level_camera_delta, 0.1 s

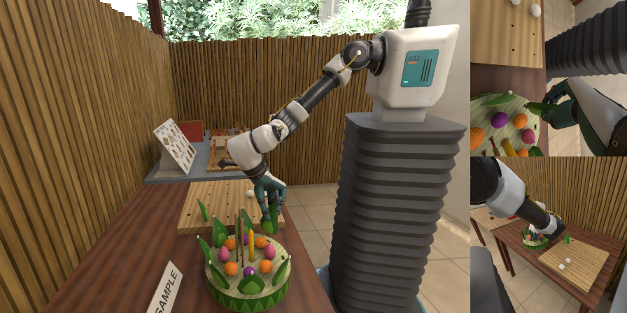R 85 392 579, 8 90 -42, 66 27 70, 9, tips 15 35 124, 24 59 125, 6 59 125, -11 43 56, -22 42 51. Base. Camera 493, -1 33 94, 100 4 0

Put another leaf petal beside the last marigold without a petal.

R500509500500500500491t500511496i499495498m500493497r500500500l500500500 B500500500
